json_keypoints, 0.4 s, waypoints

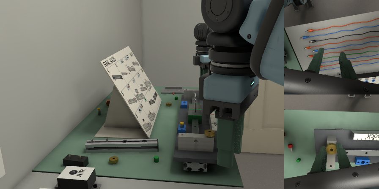R 375 -379 981, 0 0 -100, -26 97 0, 23. L 367 380 1067, -1 0 -100, 38 92 0, 36. Base. Camera 425 764 1268, 18 -94 -28, -98 -17 -3
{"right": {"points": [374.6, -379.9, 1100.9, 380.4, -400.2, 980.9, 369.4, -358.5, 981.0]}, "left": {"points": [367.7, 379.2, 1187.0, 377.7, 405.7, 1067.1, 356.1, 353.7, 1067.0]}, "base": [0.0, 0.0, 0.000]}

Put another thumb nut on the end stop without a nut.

{"right": {"points": [374.6, -379.8, 1091.4, 377.6, -388.9, 971.4, 372.4, -369.6, 971.5]}, "base": [0.1, 0.0, 0.000]}
